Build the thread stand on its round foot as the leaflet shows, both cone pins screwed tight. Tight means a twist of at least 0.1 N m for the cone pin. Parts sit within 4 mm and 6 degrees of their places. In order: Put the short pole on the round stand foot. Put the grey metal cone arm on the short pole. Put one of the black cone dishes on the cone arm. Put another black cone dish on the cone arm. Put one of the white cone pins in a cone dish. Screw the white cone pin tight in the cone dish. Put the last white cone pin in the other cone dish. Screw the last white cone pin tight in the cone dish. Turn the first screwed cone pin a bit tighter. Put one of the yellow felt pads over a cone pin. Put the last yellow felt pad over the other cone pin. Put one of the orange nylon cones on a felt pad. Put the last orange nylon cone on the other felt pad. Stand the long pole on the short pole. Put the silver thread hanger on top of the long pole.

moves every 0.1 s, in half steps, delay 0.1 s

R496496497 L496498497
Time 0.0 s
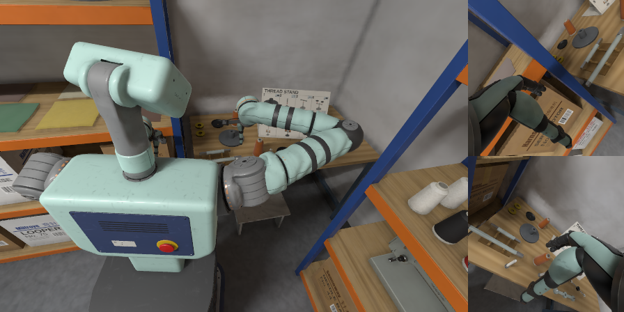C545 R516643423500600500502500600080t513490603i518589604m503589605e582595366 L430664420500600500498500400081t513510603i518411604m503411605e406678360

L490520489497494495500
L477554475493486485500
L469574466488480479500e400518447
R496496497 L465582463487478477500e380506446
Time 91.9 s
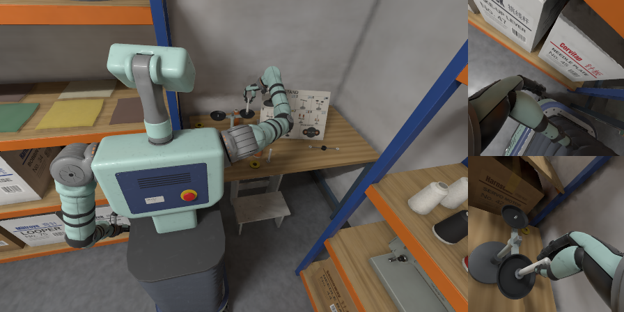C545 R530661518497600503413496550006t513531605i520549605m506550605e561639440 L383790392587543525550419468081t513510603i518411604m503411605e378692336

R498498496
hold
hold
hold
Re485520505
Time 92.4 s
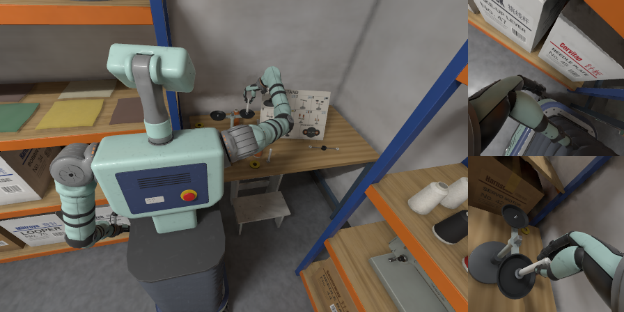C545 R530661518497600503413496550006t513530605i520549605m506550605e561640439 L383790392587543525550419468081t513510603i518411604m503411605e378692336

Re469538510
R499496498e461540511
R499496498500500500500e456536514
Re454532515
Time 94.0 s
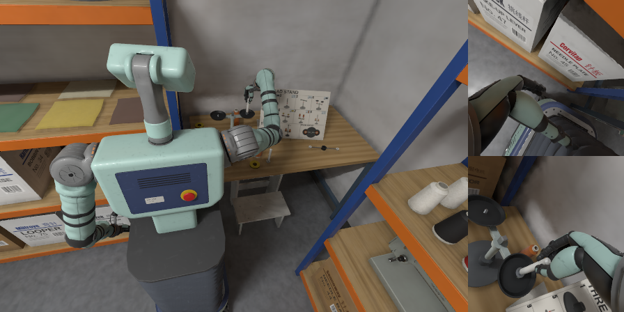C545 R530661518500600500458500591005t513531604i520548605m505549605e552655439 L383790392587543525550419468081t513510603i518411604m503411605e378692336

R499498498500600500500
R497496499500600500500
R497496499500600500500e446506527
R499498498500602500500
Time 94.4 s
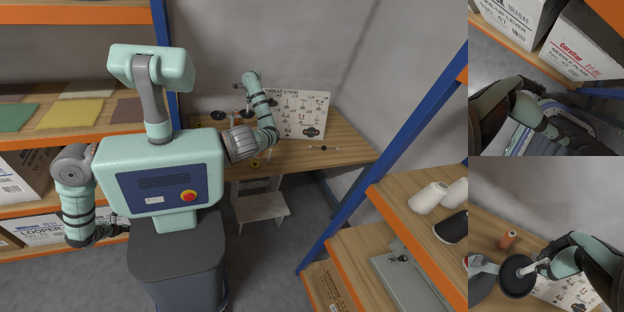C545 R530661518500600500532500595005t513531604i520548605m505549605e549657439 L383790392587543525550419468081t513510603i518411604m503411605e378692336

R499496498500602500500
R499496498499600498500
R497496499499600498500e350492537
R498496496499600498500e348468533
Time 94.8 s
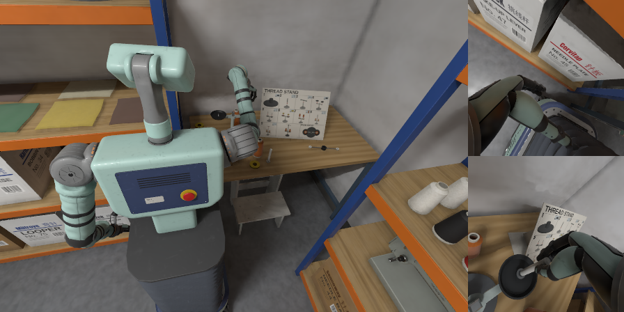C545 R530661519499600501589501545005t513531604i520548605m505549604e528659447 L383790392587543525550419468081t513510603i518411604m503411605e378692336

R495498494496586497500t501509498i499496499m500497499e380448527
R496498495496510497500t500503500i500499500m500499500e453490502
R498498496499432498500t500499500i500501500m500501500
R503498496499398498500i500501500m500501500
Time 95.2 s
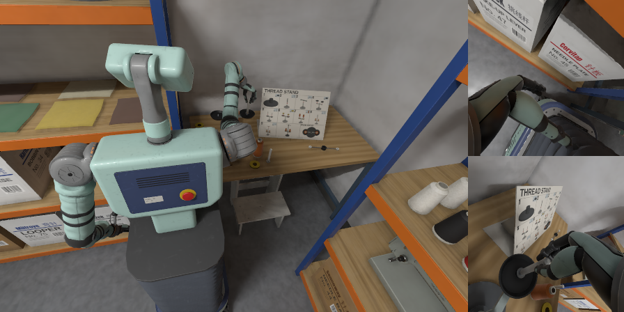C545 R529661519499600501599501516006t513530605i521549606m505549605e505654452 L383790392587543525549419468081t513510603i518411604m503411605e378692336

R504498498499390498500t500498499i500502499m500502499
R502500499500388500500t499498500i500502500m500503500
R497498499500390500500t499493500i500505500m500506500e601514471
R499498498498390501500i500505500e605496473
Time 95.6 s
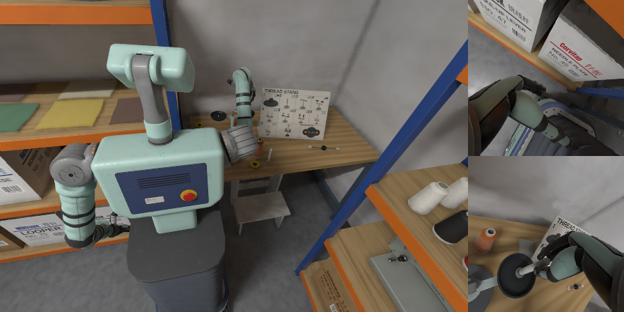C545 R530661519501600501555499583011t513528605i521551605m505552604e523665444 L383790392587543525550419468081t513510603i518411604m503411605e378692336

R501498497498390501500t500496500
R501496497499390503500
R501496497499390503500m501500501
R501496497499390503500e515464517
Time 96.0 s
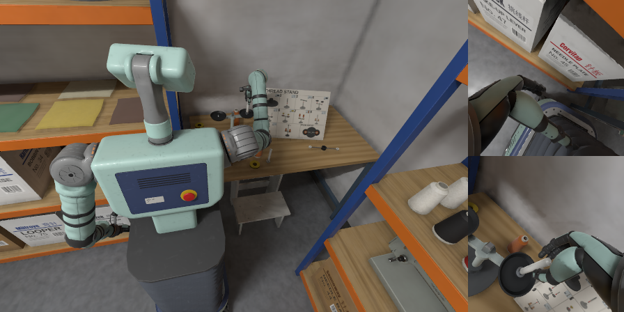C545 R530661518502600500476501597020t513523605i521556605m505556605e541663440 L383790392587543526550419468081t513510603i518411604m503411605e378692336

R500496500500390504500
R500494500499390503500
R499494498499398503500e488428545
R498494496501438502500
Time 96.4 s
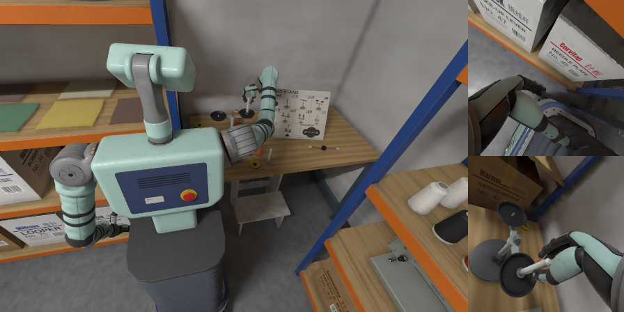C545 R530661519501600500412501547021t513522605i521556605m506556606e543652446 L383790392587543525550419468081t513510603i518411604m503411605e378692337

hold
hold
Rt500504500i499498501m500496500
Rt500506500i499496501m500494500
